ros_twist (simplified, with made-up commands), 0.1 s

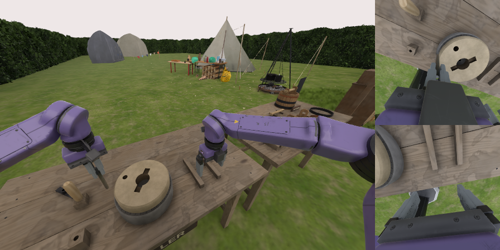R 478 -109 194, 1 0 -100, 43 -90 1, 94. L 430 296 247, -1 0 -100, 65 -76 -1, 11. Base. Camera 140 -3 614, 85 -3 -53, -4 -100 0

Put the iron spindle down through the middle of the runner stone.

right_twist: {linear: {x: 0.000, y: 0.000, z: 0.000}, angular: {x: 0.00, y: 0.00, z: 0.00}}
right_gripper: {position: 0.094}
left_twist: {linear: {x: 0.109, y: -0.208, z: 0.000}, angular: {x: 0.00, y: 0.00, z: 0.00}}
left_gripper: {position: 0.000}
cmd_vel: {linear: {x: 0.000, y: 0.000}, angular: {z: 0.00}}
